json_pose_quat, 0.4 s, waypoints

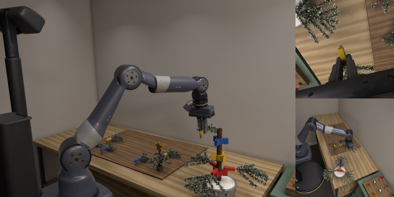R 580 -280 217, 11 -5 -99, 1 100 -5, 11. Base. Camera -466 -814 590, 76 63 -18, 63 -77 -4
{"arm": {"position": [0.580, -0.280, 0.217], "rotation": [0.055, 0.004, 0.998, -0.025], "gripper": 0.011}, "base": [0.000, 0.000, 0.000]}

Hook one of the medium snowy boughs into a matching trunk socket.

{"arm": {"position": [0.498, -0.394, 0.233], "rotation": [0.001, 0.009, 1.000, 0.000], "gripper": 0.000}}
